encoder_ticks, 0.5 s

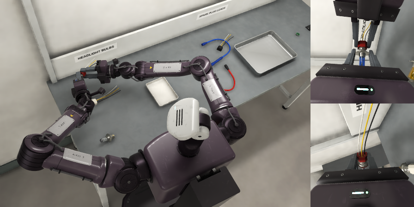R joints 96 10 -119 71 15 5 -154, 658 200 1001, 42 89 -20, -27 -9 -96, 29. L joints -45 126 22 119 9 -38 -148, 635 228 1004, 95 -15 -27, -29 -9 -95, 41. Torso joints 646. Base. Camera -194 342 2110, 43 -30 -85, -43 -90 10
3144,2157,692,2854,2213,2100,294,29,1538,3487,2296,3401,2151,1613,368,41,646,0,0,2048

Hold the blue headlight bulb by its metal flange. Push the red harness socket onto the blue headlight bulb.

3142,2155,692,2851,2217,2100,292,56,1537,3489,2297,3401,2148,1612,371,27,646,0,0,2048
